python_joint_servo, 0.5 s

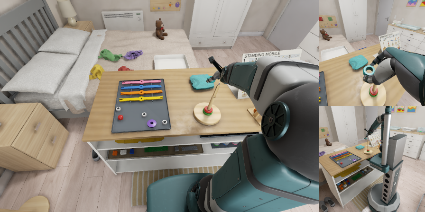R joints 21 -4 128 7 49, 540 -145 1072, 49 30 -82, 53 -85 1, 21, tips 15 22 125, 15 71 125, 6 45 63. Torso joints 573. Base. Head -5 50. Camera 16 166 1520, 64 -6 -77, -10 -100 0
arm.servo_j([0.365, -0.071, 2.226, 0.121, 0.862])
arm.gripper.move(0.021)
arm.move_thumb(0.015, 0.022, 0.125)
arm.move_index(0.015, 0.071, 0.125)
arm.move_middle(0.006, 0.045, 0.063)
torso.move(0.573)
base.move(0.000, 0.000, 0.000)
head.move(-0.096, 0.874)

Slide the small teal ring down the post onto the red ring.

arm.servo_j([0.455, -0.070, 2.219, 0.125, 0.849])
arm.gripper.move(0.005)
arm.move_thumb(0.016, 0.029, 0.123)
arm.move_index(0.016, 0.063, 0.124)
base.move(0.000, 0.000, -0.001)
